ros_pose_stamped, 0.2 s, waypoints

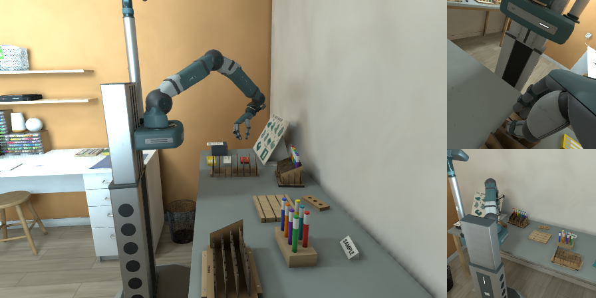R 471 186 216, 3 -31 -95, -100 -10 0, 17, tips 15 31 125, 21 63 126, 4 63 125. Base. Camera 176 -1230 534, 13 96 -26, 99 -14 -2
pose: {position: {x: 0.4706, y: 0.1855, z: 0.2165}, orientation: {x: 0.731, y: -0.664, z: 0.117, w: 0.108}}
gripper: {position: 0.0168}
thumb: {thumb_x: 0.0153, thumb_y: 0.0308, thumb_z: 0.1249}
index: {index_x: 0.0207, index_y: 0.0628, index_z: 0.1258}
middle: {middle_x: 0.0040, middle_y: 0.0625, middle_z: 0.1254}
base: {forward: 0.0000, left: 0.0000, turn_left: 0.000}

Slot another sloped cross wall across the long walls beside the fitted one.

pose: {position: {x: 0.4707, y: 0.1857, z: 0.2144}, orientation: {x: 0.731, y: -0.664, z: 0.117, w: 0.108}}
thumb: {thumb_x: 0.0154, thumb_y: 0.0308, thumb_z: 0.1248}
